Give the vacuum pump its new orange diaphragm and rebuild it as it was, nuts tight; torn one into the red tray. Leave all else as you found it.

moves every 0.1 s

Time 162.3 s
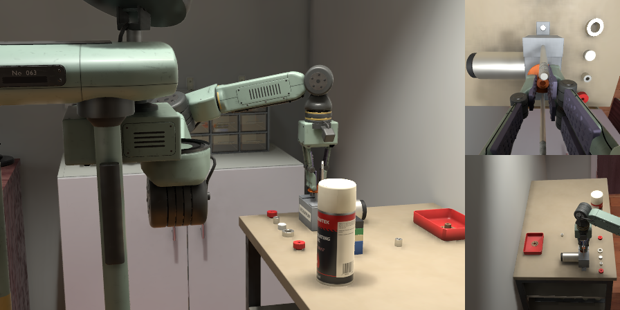C512 R549597634500600500402500478014e462557640

R500512500
R500512500
R500510500
R500508500
hold
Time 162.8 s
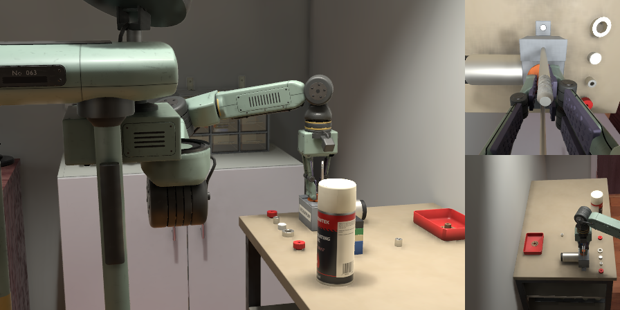C512 R549603634500600500402500478014e461560641

hold
hold
R500500500500500500514
hold
hold
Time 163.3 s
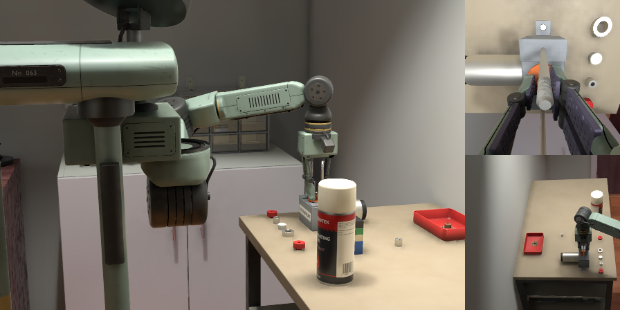C512 R549603634500600500402500478023e461560641

hold
hold
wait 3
R500495500
R500488500500500500514
R497478499
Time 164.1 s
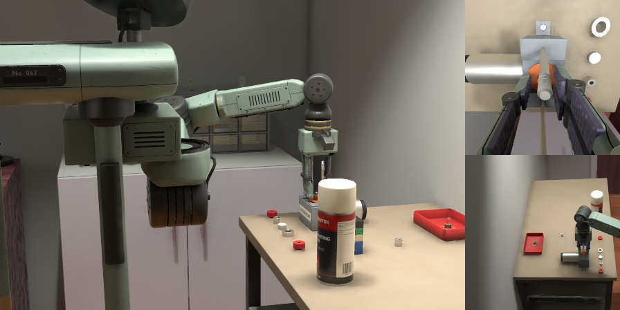C512 R549601634500600500402500478030e461559641

R490473498
R474480494
R459492489
R460499476
R470501463
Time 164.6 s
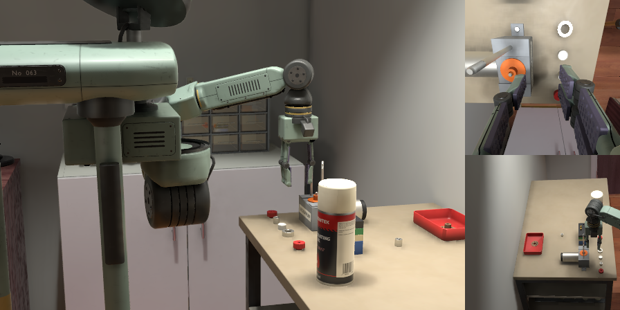C512 R536593629501600500402501478042e449556638

R483508459e487496495
R491515464
R495523476
R498528488
R500527497
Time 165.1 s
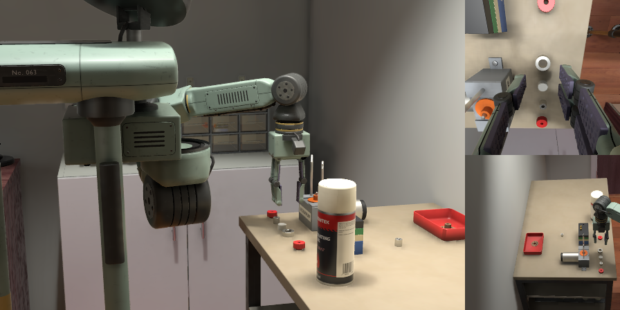C512 R531601614500600501402500478042e445558637

R500522499
R500515500
R500509500
R500504500
hold
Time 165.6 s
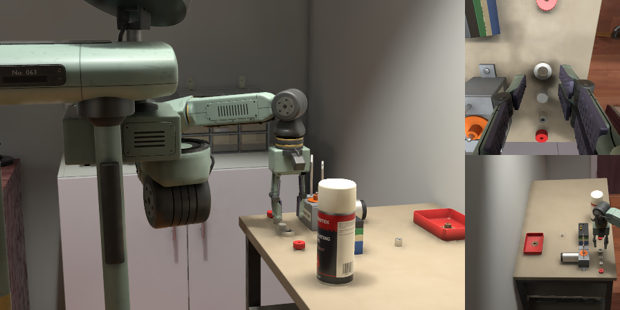C512 R531609613500600500402500478042e445561638

hold
hold
R500506500
R500512500
R500519500
R500521500
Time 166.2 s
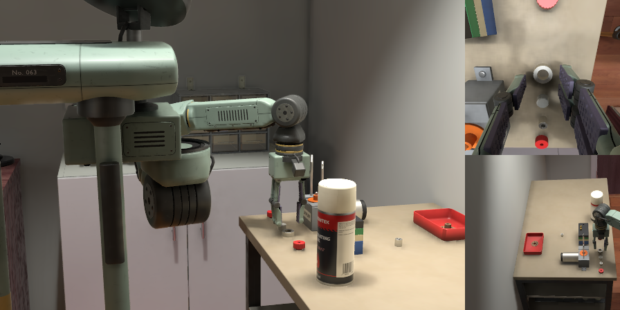C512 R531613613500600500402500478042e445563639

R500518500
R500511500
R500505500
hold
hold
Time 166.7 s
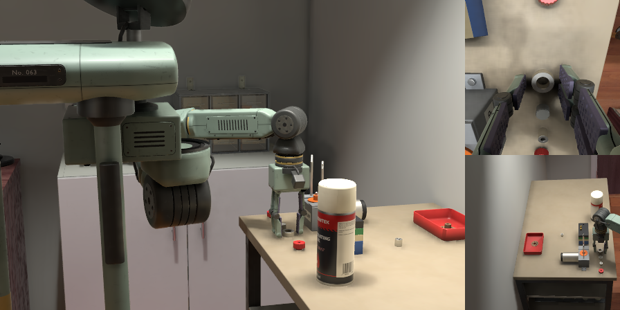C512 R531619613500600500402500478042e444566639

R500500500500500500460
R500500500500500500460
R500500500500500500460
hold
hold
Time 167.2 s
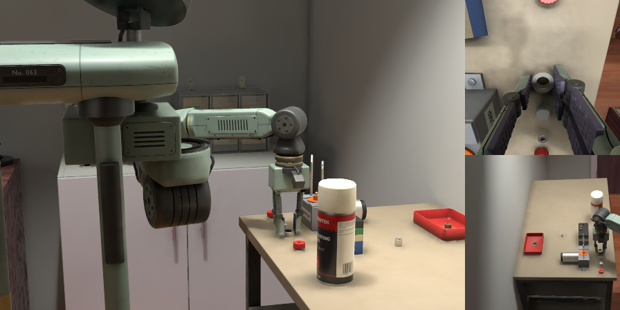C512 R531619613500600500402500478027e444566639

hold
hold
hold
hold
hold
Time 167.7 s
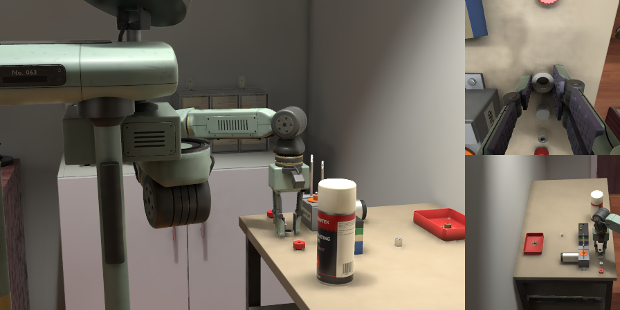C512 R531619613500600500402500478026e444566639

R500494500
R500486500
R500473500
R500462500
R501453503
